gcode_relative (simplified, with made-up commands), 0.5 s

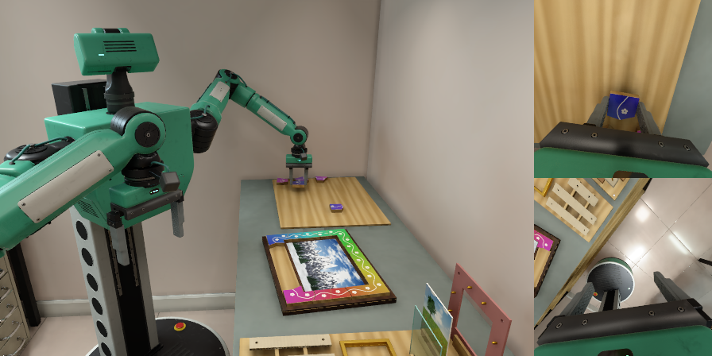R 447 -224 293, 0 -1 -100, 0 -100 1, 110. L 157 735 48, -1 0 -100, -83 -55 1, 50. Base. Camera 981 -581 638, -57 75 -35, 80 60 -1

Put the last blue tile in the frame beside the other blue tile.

T2 G91 G1 X42.8 Y-88.1 Z20.2 A0.2 B-0.3 C2.7 S40.2
